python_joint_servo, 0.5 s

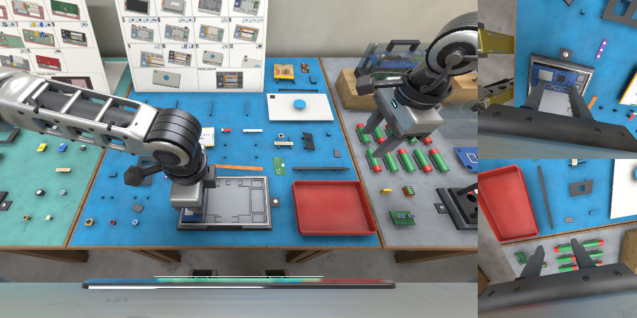R joints 95 68 -105 117 -93 79 -44, 381 -290 111, 0 1 -100, 100 5 0, 52. L joints 79 32 -106 128 69 -79 9, 282 86 42, 0 1 -100, 100 -1 0, 47. Torso joints 417. Base. Head 0 58. Camera 109 0 473, 53 0 -85, 0 -100 0
right.servo_j([1.650, 1.186, -1.837, 2.035, -1.629, 1.380, -0.767])
right.gripper.move(0.052)
left.servo_j([1.385, 0.567, -1.855, 2.233, 1.202, -1.378, 0.150])
left.gripper.move(0.047)
torso.move(0.417)
base.move(0.000, 0.000, 0.000)
head.move(0.000, 1.013)

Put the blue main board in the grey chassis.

left.servo_j([1.355, 0.562, -1.868, 2.198, 1.178, -1.351, 0.139])
left.gripper.move(0.042)
head.move(0.000, 1.011)
